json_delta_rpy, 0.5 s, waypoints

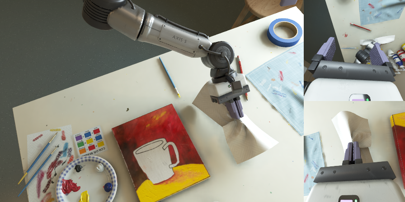R 735 66 76, 79 3 -61, 4 -100 0, 2. L 538 256 291, 4 -5 -100, 98 -18 5, 94. Camera 1007 -237 831, -47 11 -88, 36 93 -7

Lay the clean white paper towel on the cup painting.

{"right": {"position": {"x": -0.2, "y": -10.3, "z": 35.0}, "rotation": {"roll": -0.1, "pitch": 0.5, "yaw": -0.4}, "grip": 0.00}, "left": {"position": {"x": -0.3, "y": -0.1, "z": -0.3}}}
